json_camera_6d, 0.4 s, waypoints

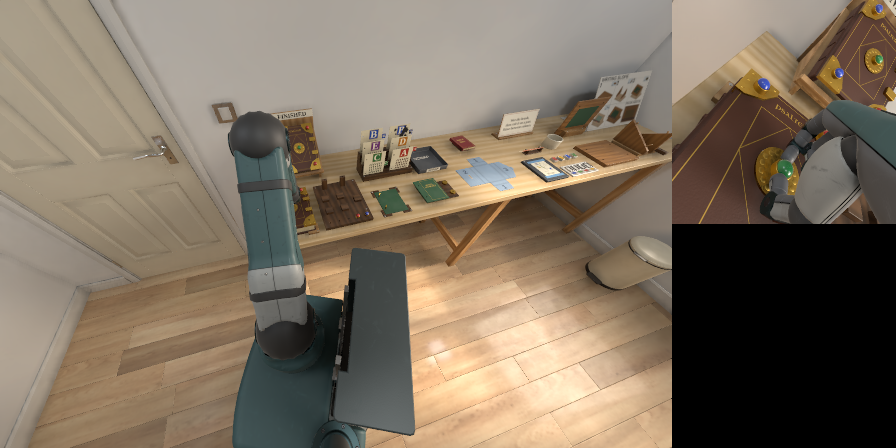R -190 -70 971, -1 59 81, -14 -80 58, 7, tips 18 31 106, 18 61 108, 7 45 63. Base. Head -82 52. Camera 774, 0 -62 -79
{"arm": {"position": [-0.190, -0.070, 0.971], "rotation": [-0.990, 0.107, -0.090, -0.140, -0.799, 0.584], "gripper": 0.007, "thumb": [0.018, 0.031, 0.106], "index": [0.018, 0.061, 0.108], "middle": [0.007, 0.045, 0.063]}, "base": [0.000, 0.000, 0.000], "head": [-1.430, 0.906]}

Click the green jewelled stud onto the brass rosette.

{"arm": {"position": [-0.190, -0.070, 0.971], "rotation": [-0.990, 0.108, -0.089, -0.140, -0.791, 0.595], "gripper": 0.014, "thumb": [0.017, 0.024, 0.107], "index": [0.017, 0.068, 0.108], "middle": [0.007, 0.045, 0.064]}, "base": [0.000, 0.000, 0.000], "head": [-1.428, 0.906]}
